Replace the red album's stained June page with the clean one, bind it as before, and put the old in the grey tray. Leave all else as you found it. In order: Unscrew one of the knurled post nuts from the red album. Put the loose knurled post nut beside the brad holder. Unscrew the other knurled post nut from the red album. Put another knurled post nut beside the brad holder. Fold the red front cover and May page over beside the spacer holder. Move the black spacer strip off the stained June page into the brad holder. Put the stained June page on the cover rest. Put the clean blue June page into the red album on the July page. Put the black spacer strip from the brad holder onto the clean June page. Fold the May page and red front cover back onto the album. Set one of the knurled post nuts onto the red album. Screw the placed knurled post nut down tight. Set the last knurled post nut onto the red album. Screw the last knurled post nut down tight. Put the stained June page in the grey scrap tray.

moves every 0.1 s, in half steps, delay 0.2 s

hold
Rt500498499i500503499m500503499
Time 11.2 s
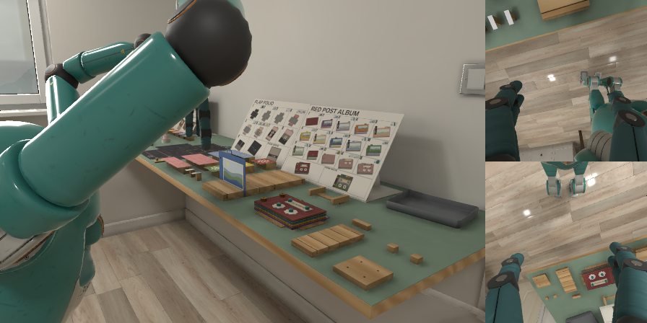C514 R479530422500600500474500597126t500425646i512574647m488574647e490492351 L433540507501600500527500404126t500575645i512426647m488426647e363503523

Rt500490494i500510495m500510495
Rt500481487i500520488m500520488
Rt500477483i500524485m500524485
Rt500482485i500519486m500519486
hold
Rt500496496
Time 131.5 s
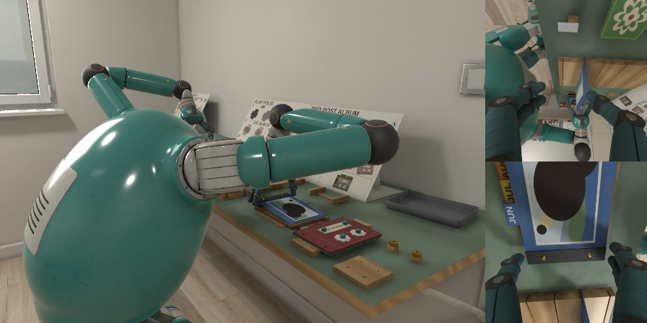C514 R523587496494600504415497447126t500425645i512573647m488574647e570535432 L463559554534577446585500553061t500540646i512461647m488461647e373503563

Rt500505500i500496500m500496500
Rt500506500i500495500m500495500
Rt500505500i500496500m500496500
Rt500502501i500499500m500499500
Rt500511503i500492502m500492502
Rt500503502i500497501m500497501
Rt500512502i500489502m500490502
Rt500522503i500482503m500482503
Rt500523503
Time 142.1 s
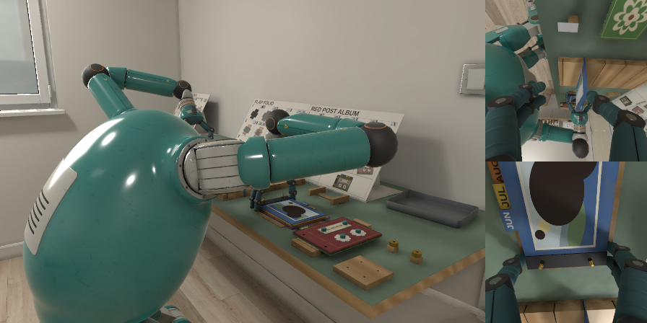C514 R524591495499600503414500449122t500430645i512569647m488568647e570536434 L463559554534577446585500553061t500540646i512461647m488461647e373503563

Ri500500499
hold
Ri500501499
Ri500501500
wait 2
R498498503497498500500
R497496508494498501500
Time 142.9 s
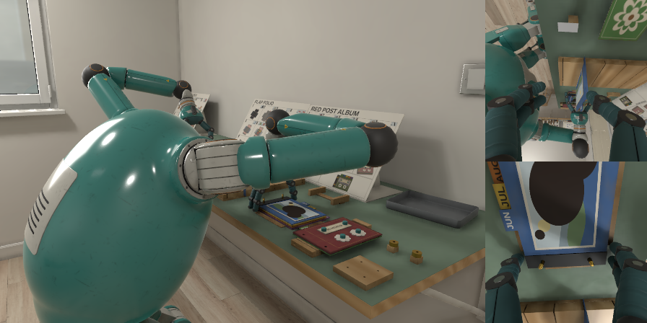C514 R524591495499600503414500449126t500426645i512573647m488573647e570536434 L463559554534577446585500553061t500540646i512461647m488461647e373503563

R497494508493498502500
hold
hold
R500500500
hold
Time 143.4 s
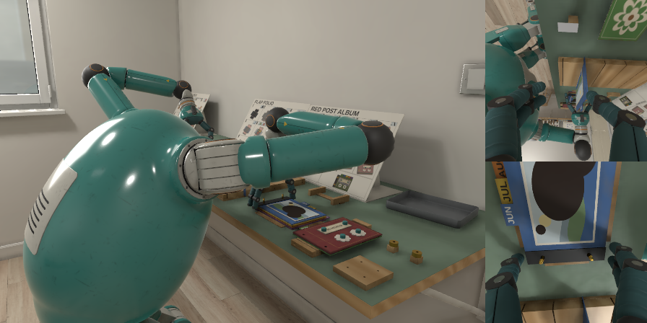C514 R523590496497600499415497447126t500426645i512573647m488573647e569536437 L463559554534577446585500553061t500540646i512461647m488461647e373503563

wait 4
Rt500506500i500495500m500495500
hold
Rt500505500i500496500m500496500
Rt500502501
Rt500512503i500491502m500491502
Rt500523504i500482504m500482504
Rt500524503i500481503m500482503
Rt500518503i500486503m500486503
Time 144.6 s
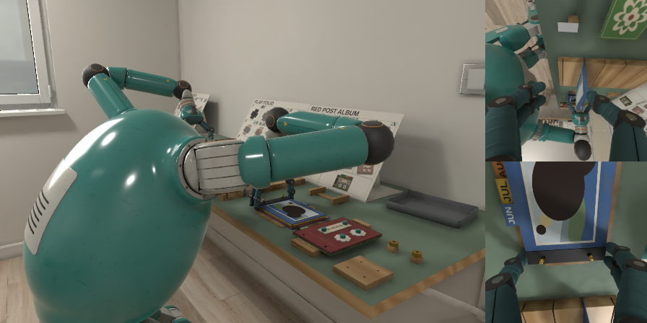C514 R523590496497600499415497448115t500434646i512566647m488566647e569536437 L463559554534577446585500553061t500540646i512461647m488461647e373503563

Rt500517502m500487502
Rt500515502i500488502m500489502
Rt500513502i500490502m500490502
R500500500t500510502i500493502m500493502
R500498500t500507501i500494501m500495501
R500494500t500506501i500495501m500496501
R500492500t500505501i500495501
R500494500i500496501m500497501
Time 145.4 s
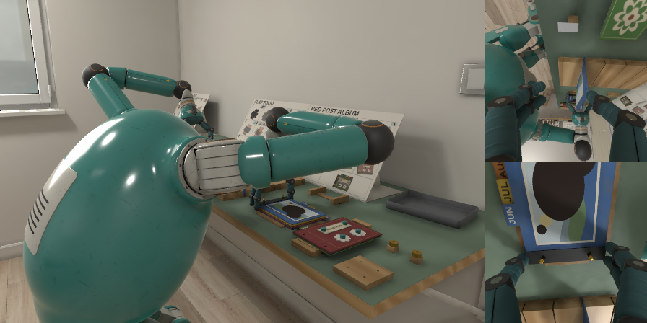C514 R523590496497600499415497448115t500434646i512566647m488566647e569536437 L463559554534577446585500553061t500540646i512461647m488461647e373503563

Rt500502501i500498500m500499500
R500498500t500503501m500498500
Rt500505501i500497501m500497501
Ri500496501
Rt500506501i500495501m500496501
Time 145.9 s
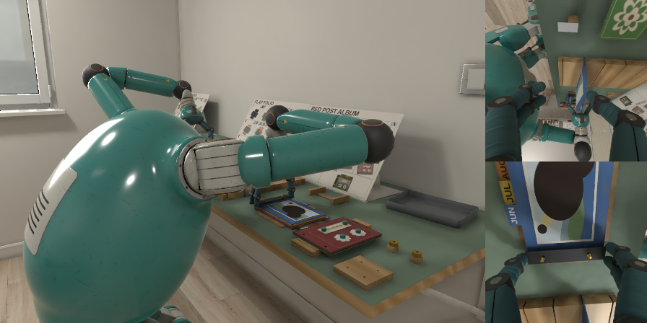C514 R523589496497600499415497448117t500433646i512567647m488566647e569535437 L463559554534577446585500553061t500540646i512461647m488461647e373503563

Ri500494501m500495501
Rt500506501m500494501
Rm500495500
Rt500505501i500496501m500497500
R500498500t500504501i500497501m500499500
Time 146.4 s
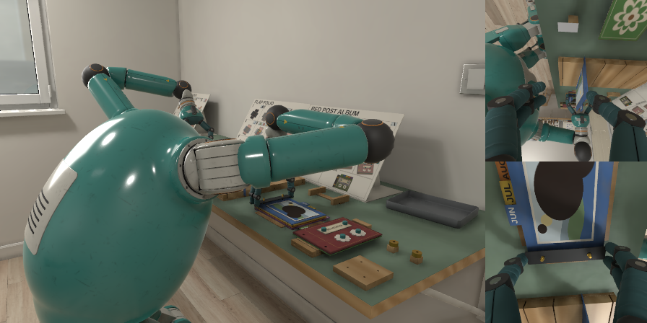C514 R523589496497600499415497448116t500433646i512566647m488566647e569535437 L463559554534577446585500553061t500540646i512461647m488461647e373503563

R500494500t500503501i500498501
R500488500t500502501i500499501m500499501
R501486498t500501500i500499500
R500486500
R500486500t500504501i500496501m500497501
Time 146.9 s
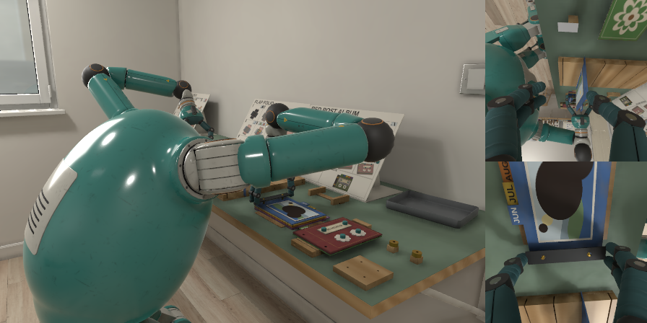C514 R523587496497600499415497448117t500433646i512567647m488567647e569534437 L463559554534577446585500553061t500540646i512461647m488461647e373503563

R500488500t500506501
R500492500t500505501
R500494500i500496501
Rm500496501
hold
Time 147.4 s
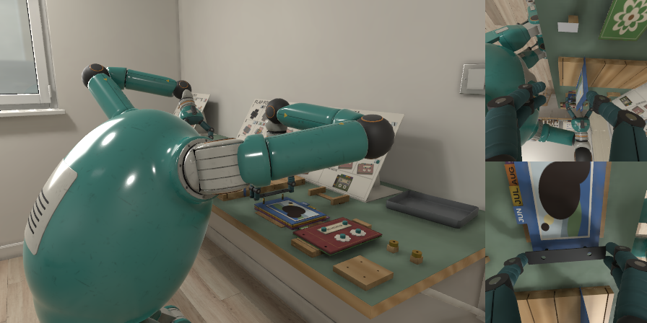C514 R523584496497600499415497448116t500433646i512567647m488567647e569532437 L463559554534577446585500553061t500540646i512461647m488461647e373503563

hold
R500490500
R501478496t500503501m500497500
R509470479m500498500
R520472455i500497501e503478447
R531482426t500503501i500498500m500499500
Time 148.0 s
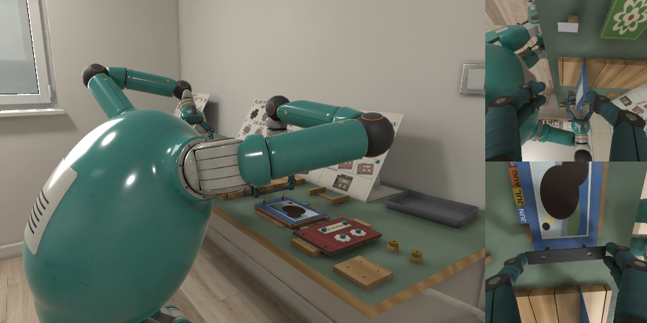C514 R523581496497600499415497448116t500433646i512567647m488566647e569531436 L463559554534577446585500553061t500540646i512461647m488461647e373503563

R540494405
R543500394t500502500i500499500m500499500
R543502394498500499500t500501500
R543502397m500499500
R544500396
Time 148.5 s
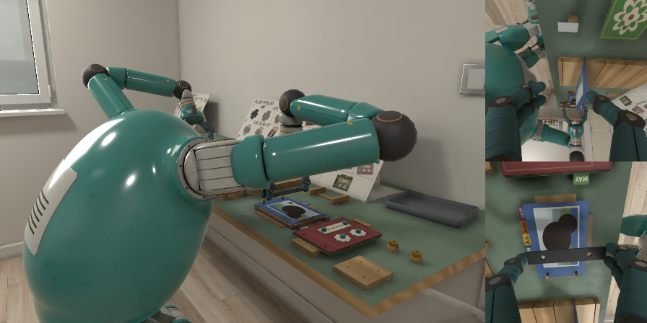C514 R532577475497600499415497448117t500433646i512567646m488567646e569528410 L463559554534577446585500553061t500540646i512461647m488461647e373503563

R544500396m500500501
R543500394500502500500
R544500396
R544498396500500497500m500498500e384468404
R544498396t500503501i500497501m500497500
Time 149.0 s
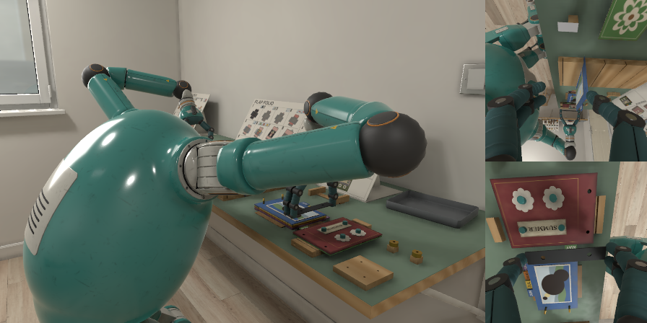C514 R543577446497600499415497448118t500432645i512567646m488568647e550524371 L463559554534577446585500553061t500540646i512461647m488461647e373503563

R544500396t500504501i500496501
R544506396i500497501
R541514403t500503501e423494469
R529538432t500502501i500498501m500499501
R517558465i500499500m500499500
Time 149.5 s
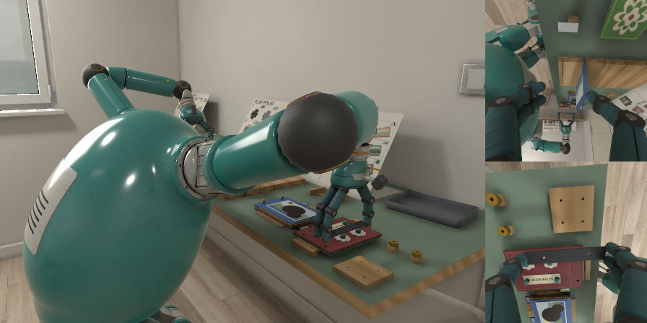C514 R555578417497600500414497448116t500433645i512567647m488566647e519517352 L463559554534577446585500553061t500540646i512461647m488461647e373502563

R507556488
R501540498t500503501i500497501
R499524502m500498501
R499512502i500498501
R500506500t500502500
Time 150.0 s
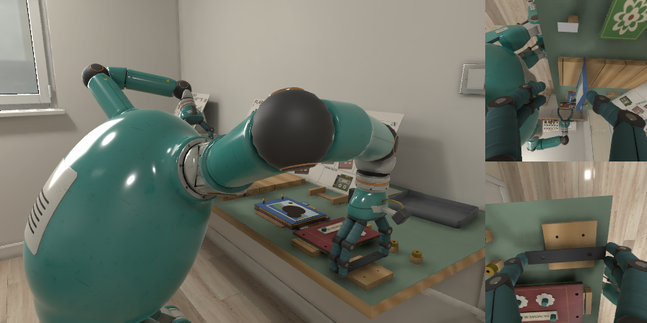C514 R559590407497600499415497448117t500433646i512567646m488567646e514516350 L463559554534577446585500553061t500540646i512461647m488461647e373503563

Rt500503501i500497501m500497501
R500502500t500505501i500495501m500496501
hold
Rt500506501i500495501m500496501
Rt500505501
Rt500503501i500497501m500497501
Rt500501500i500499500m500499500
Rt500499500i500501500m500501500
Rt500498500i500502500m500502500
Rt500497500i500503500m500504500
Rt500496500i500504500m500504500
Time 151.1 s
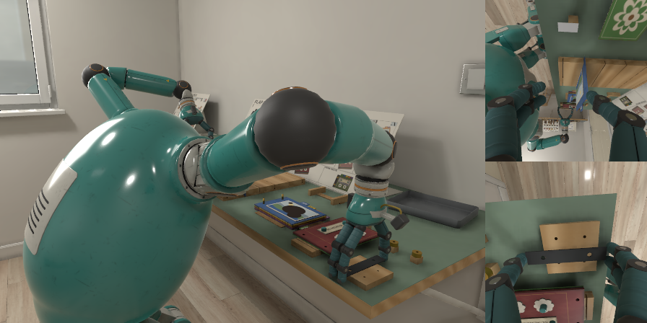C514 R559592407497600499415497448120t500431646i512569647m488568647e514516350 L463559554534577446585500553061t500540646i512461647m488461647e373502563

Rt500489497i500511497m500511497
hold
Rt500492497i500507497m500507497
hold
hold
hold
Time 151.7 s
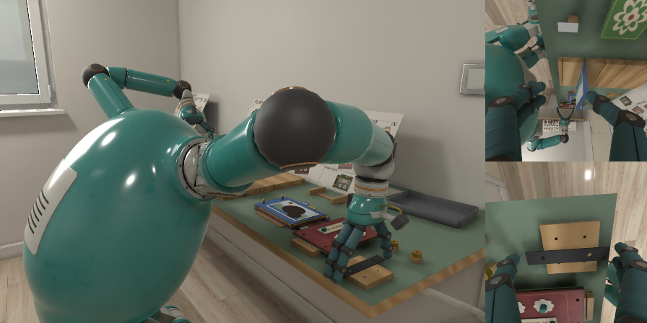C514 R559592407497600499415497448126t500419642i512580643m488580644e514516350 L463559554534577446585500553061t500540646i512461647m488461647e373502563

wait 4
R500498500
R500486500
R499468502
R497446510e498506496
R491432526e508508499
R478448561e542508511
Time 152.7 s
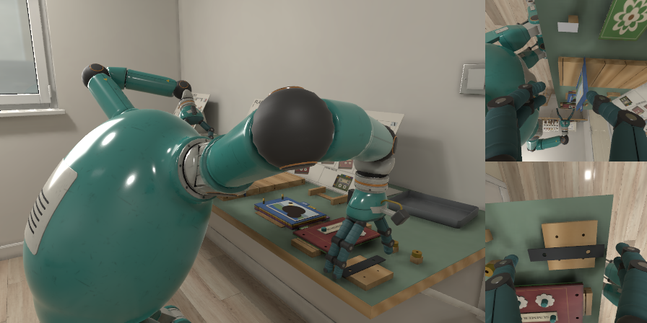C514 R558588407497600499415497448126t500418642i512581643m488581643e513516350 L463559554534577446585500553061t500540646i512461647m488461647e373502563

R466474597500500500500e578510527
R461490614e603512546
R461498614e617520564
R460502613
R460500615
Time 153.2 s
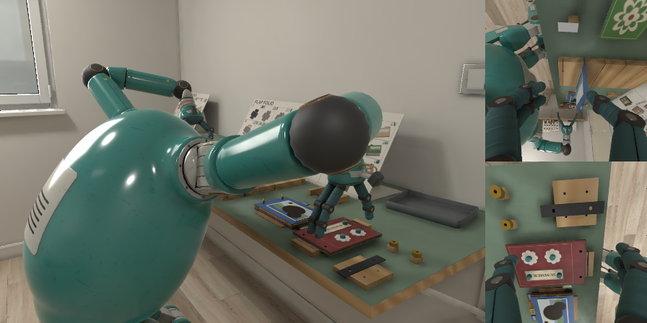C514 R552577426499600499415498448126t500418642i512581643m488581643e529518356 L463559554534577446585500553061t500540646i512461647m488461647e373503563

R460500615
R460500615
R458500614e575522645
R460500613e553510641
R464504601
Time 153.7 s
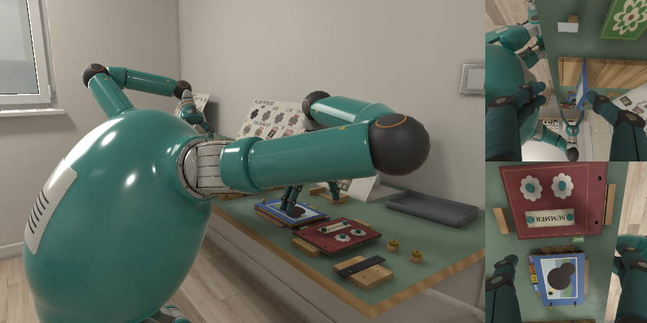C514 R542577458499600499415499448126t500418642i512581643m488581643e561527386 L463559554534577446585500553061t500540646i512461647m488461647e373502563

R471510584
R483518552
R491522521
R498518503
R500508500
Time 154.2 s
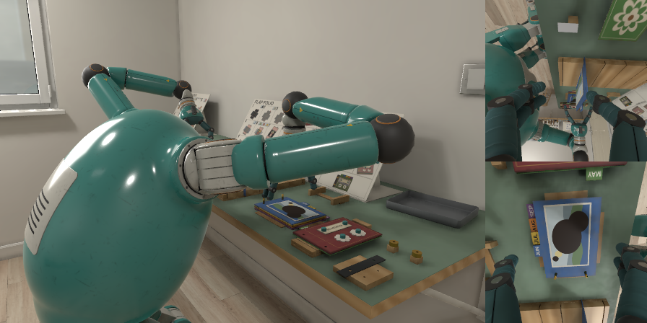C514 R534579482499600499415499448126t500418642i512581643m488581643e570530417 L463559554534577446585500553061t500540646i512461647m488461647e373503563

hold
hold
R500500500
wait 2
R500506500
R500514500
R498524499
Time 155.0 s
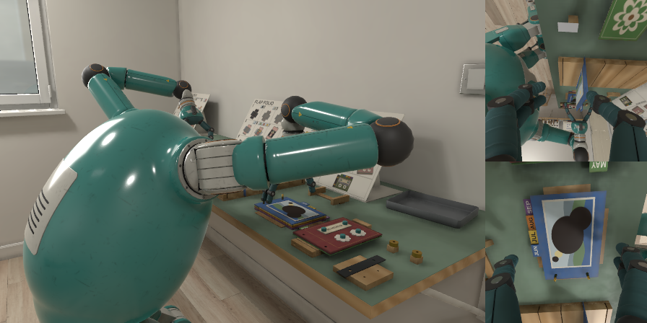C514 R534581483499600499415499448126t500418642i512581643m488581643e570532418 L463559554534577446585500553061t500540646i512461647m488461647e373503563

R498532499
R500534500
R500534500
R500526500
R500516500
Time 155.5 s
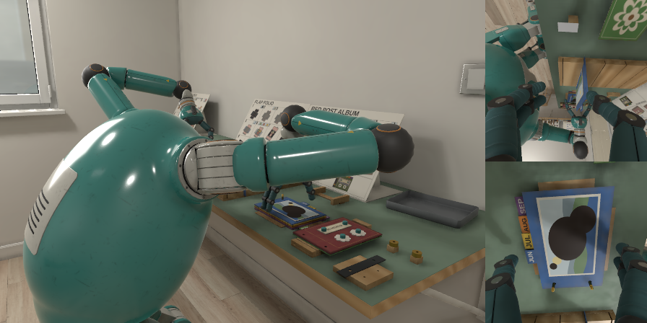C514 R533588483499600499415499448126t500418642i512581643m488581643e571535418 L463559554534577446585500553061t500540646i512461647m488461647e373503563

R500508500
hold
hold
hold
Rt500509504i500494503m500494503
hold
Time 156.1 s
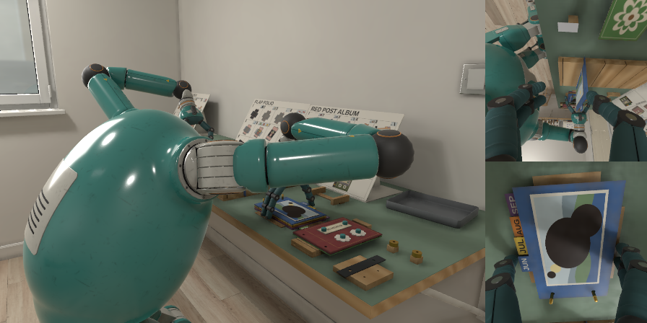C514 R533592482499600499415499448126t500418642i512581643m488581643e571538418 L463559554534577446585500553061t500540646i512461647m488461647e373503563

Ri500495503m500494503
Rt500497499i500501500m500501500
Rt500508503i500492503m500492503
Rt500521506i500483505m500483505
Rt500531507i500476506m500475506
hold
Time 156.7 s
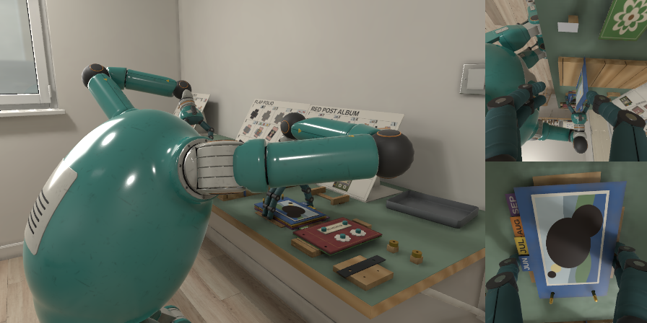C514 R533592482499600499415499448126t500425645i512576645m488576646e571538418 L463559554534577446585500553061t500540646i512461647m488461647e373503563

Rt500531506i500475506m500475506
Rt500526506i500480506m500479506
Rt500521506i500483505m500482505
Rt500518506i500486505m500485505
Rt500516505i500487504m500487504
R500500500t500514505i500489504m500489504
R500496500t500515505m500488504
R500492500
R500488500t500517505i500488504m500487504
R500486500
R500484500i500487504m500486504
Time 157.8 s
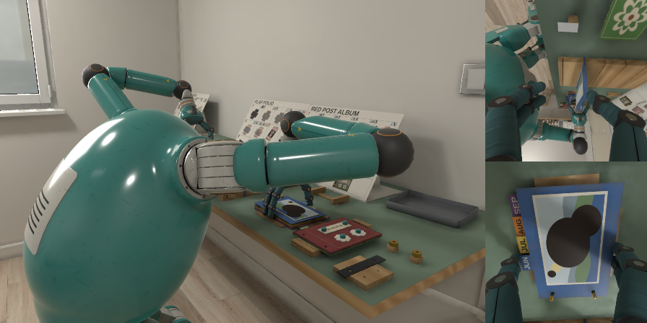C514 R533591482499600499415499448126t500425645i512575646m488575646e571537418 L463559554534577446585500553061t500540646i512461647m488461647e373503563

R500484500
R500484500
R500486500i500488504m500487504
R500492500
R500496500t500516505i500489504m500488504
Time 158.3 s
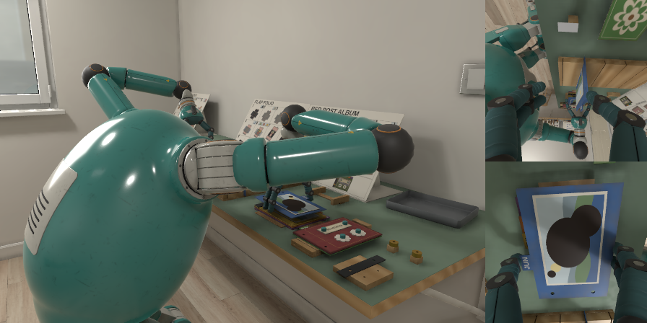C514 R533587482499600499415499448126t500425645i512574646m488574646e570535418 L463559554534577446585500553061t500540646i512461647m488461647e373503563

hold
Rt500515505
Rt500518505i500486504m500486504
Rt500523506i500483505m500482505
Rt500524506
Rt500521506i500485505m500484505
R499494502t500518505i500487504m500486504 L503502500t500495500i500505500m500505500
R499484502t500517505i500488504m500487504 L510504500
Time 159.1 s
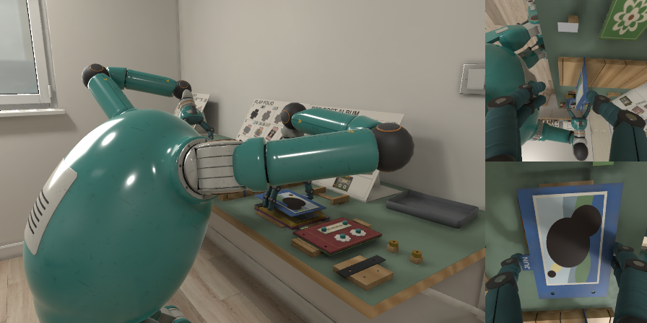C514 R533586482499600499415499448126t500425645i512574646m488574646e570535418 L463559554534577446585500553061t500540646i512461647m488461647e373503563

R507474508t500516505 L520508500501500498500t500495500i500505500m500505500
R521470521i500488504e496478512 L532514501t500495500i500505500m500505500
R541474541498498499500i500489504m500487504e499488524 L543522500500500497500t500495500i500505500m500505500
R561486562t500515505e501504538 L551530499t500495500i500505500m500505500
R573496573m500488504e499506547 L553538493501500498500t500495500i500505500m500505500
